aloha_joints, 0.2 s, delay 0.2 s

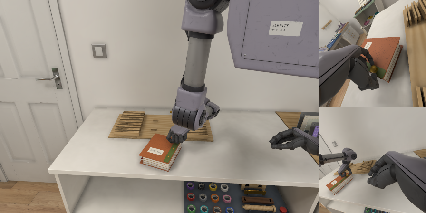R joints -35 -5 117 70 -66 -31, 212 -17 194, -19 83 -53, 92 34 20, 4, tips 15 37 125, 21 57 125, 5 57 125, -12 57 122, -30 58 110. L joints -10 5 82 -14 -105 150, 220 381 54, 0 0 -100, 86 -50 0, 12, tips 15 -27 108, 23 -65 110, 5 -44 74, -11 -40 66, -27 -38 60. Torso joints 753. Base. Camera -551 30 690, 77 45 -46, 50 -87 -2
[-0.166, 0.082, 1.427, -0.238, -1.826, 2.611, 0.13, 0.015, -0.027, 0.108, 0.023, -0.065, 0.110, 0.005, -0.044, 0.074, -0.011, -0.040, 0.066, -0.027, -0.038, 0.060, -0.617, -0.085, 2.042, 1.230, -1.150, -0.547, 0.05, 0.015, 0.037, 0.125, 0.021, 0.057, 0.125, 0.005, 0.057, 0.125, -0.012, 0.057, 0.122, -0.030, 0.058, 0.110, 0.753, 0.000, 0.000, 0.000]

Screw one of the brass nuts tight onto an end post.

[-0.165, 0.081, 1.421, -0.238, -1.820, 2.613, 0.08, 0.015, -0.029, 0.108, 0.022, -0.061, 0.109, 0.005, -0.044, 0.074, -0.011, -0.040, 0.066, -0.027, -0.038, 0.059, -0.616, -0.084, 2.042, 1.230, -1.149, -0.546, 0.05, 0.015, 0.037, 0.125, 0.021, 0.057, 0.125, 0.005, 0.056, 0.125, -0.012, 0.057, 0.122, -0.031, 0.058, 0.110, 0.753, 0.000, 0.000, 0.000]
